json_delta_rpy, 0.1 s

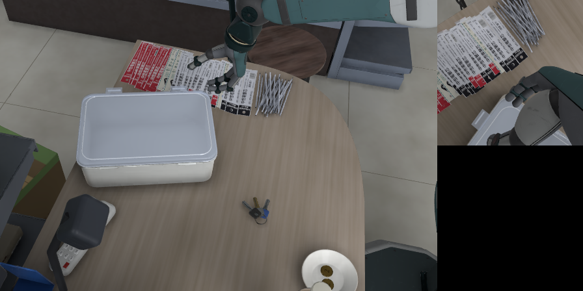R 701 -143 154, 78 7 -62, -60 -20 -78, 57, tips 15 11 124, 21 82 125, 4 83 125. Camera 556 653 871, 8 -64 -76, -98 -19 6

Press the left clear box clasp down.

{"arm": {"position": {"x": 10.2, "y": -0.8, "z": -0.4}, "rotation": {"roll": -1.1, "pitch": 0.3, "yaw": 3.6}}}
